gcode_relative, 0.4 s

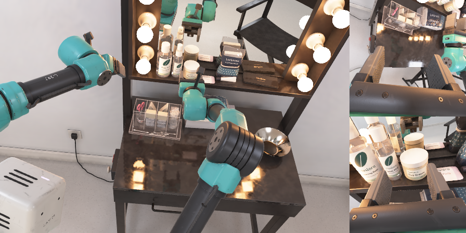R 756 -417 369, 99 -8 -7, -8 -100 1, 62. L 625 -113 490, 49 -41 -77, -15 -91 39, 74. Camera -173 -165 1173, 66 -15 -74, -11 -99 11

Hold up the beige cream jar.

T1 G91 G1 X31.8 Y-10.9 Z-32.3
